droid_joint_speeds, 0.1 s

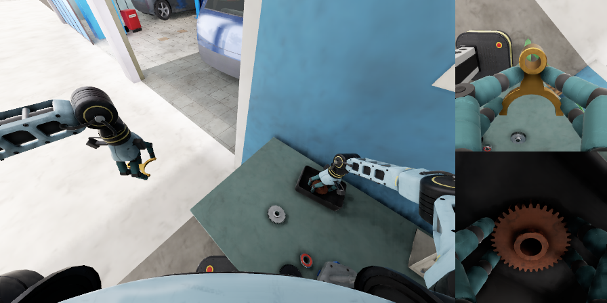R joints 65 54 -109 57 -80 49 89, 465 -464 20, 0 0 -100, -5 100 0, 69, tips 19 -43 131, 19 42 131, -19 42 131, -19 -42 131. L joints 111 72 -109 125 -85 87 51, 392 271 320, 1 0 -100, 100 0 1, 15, tips 19 16 129, 19 -15 128, -19 -37 131, -19 38 131. Torso joints 855. Base. Head 0 52. Camera 129 0 729, 62 0 -78, 0 -100 0

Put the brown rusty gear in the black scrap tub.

[0.00, -0.01, 0.00, -0.01, 0.01, 0.00, -0.01, 0.35, 0.000, 0.000, 0.000, 0.000, -0.010, 0.000, 0.000, 0.000, 0.000, 0.000, 0.000, 0.000, 0.00, -0.01, 0.00, -0.01, 0.00, 0.00, 0.00, 1.00, 0.000, 0.000, 0.000, 0.000, 0.000, 0.000, 0.000, 0.000, 0.000, 0.000, 0.000, 0.000, 0.000, 0.000, 0.000, 0.00, 0.00, 0.00]
